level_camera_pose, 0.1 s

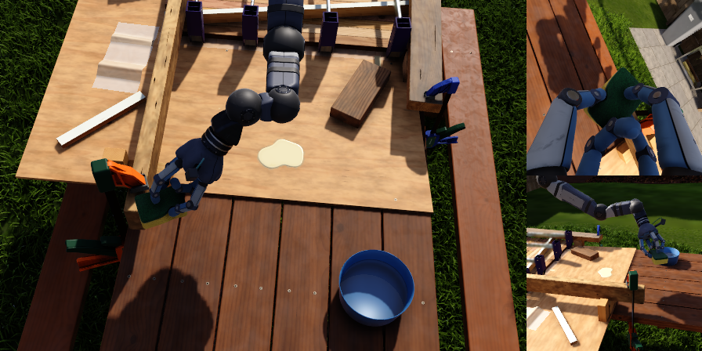R -166 1106 650, -60 68 -41, -45 13 88, 42, tips 0 -28 148, 31 0 147, 0 29 149, 21 0 94. Base. Camera 1381, 2 84 54, 100 -2 0
R458776413440568459455513588042t500500500i500500500m500500500r500500500 B500500500

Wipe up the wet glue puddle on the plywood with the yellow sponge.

R458773413440568459454513588027t500505499m500492497
